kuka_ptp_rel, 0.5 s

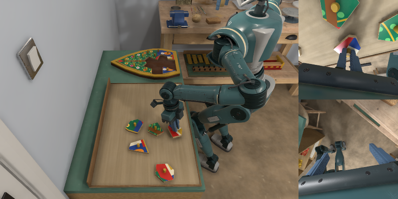R joints -13 122 31 114 -56 90 -144, 356 -323 290, 0 0 -100, 0 -100 0, 110. L joints 84 139 -103 121 -98 88 -10, 43 544 51, -27 -3 -96, 12 -99 0, 11. Torso joints 306. Base. Camera -256 1040 801, 49 -51 -71, -73 -69 0

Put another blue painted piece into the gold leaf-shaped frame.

R: PTP_REL {A1 0.28, A2 0.26, A3 0.28, A4 -0.48, A5 0.47, A6 0.54, A7 -0.19}
L: PTP_REL {A1 0.37, A2 -15.96, A3 10.57, A4 8.36, A5 8.01, A6 9.03, A7 19.37}
L: GRIP(0.2)
SET_torso({t1 -4.5})
